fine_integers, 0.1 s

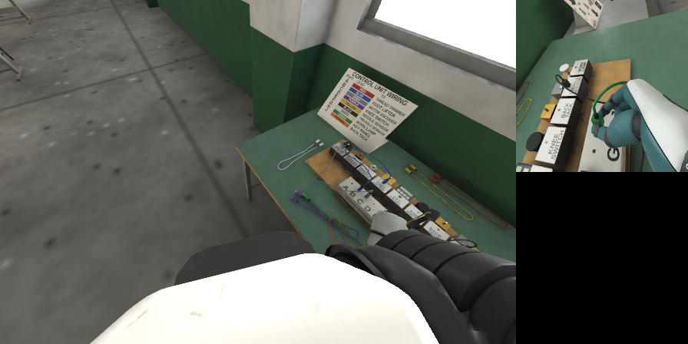R 70 -603 141, 29 -73 -62, -96 -24 -17, 2, tips 15 36 124, 15 60 126, 7 45 63, -10 43 56, -22 42 51. Base. Head -12 57. Camera 56 -21 783, 53 -11 -84, -21 -98 0
7010,-60346,14108,19093,-16221,10785,163,1495,3602,12441,1546,6030,12571,678,4500,6299,-995,4328,5556,-2193,4210,5080,0,0,0,-2154,10018

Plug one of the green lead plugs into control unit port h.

6690,-60297,12289,20119,-15791,9574,0,1528,4559,12185,1761,4933,12170,674,4510,6303,-1034,4286,5575,-2155,4210,5077,-2,-2,0,-2154,10018
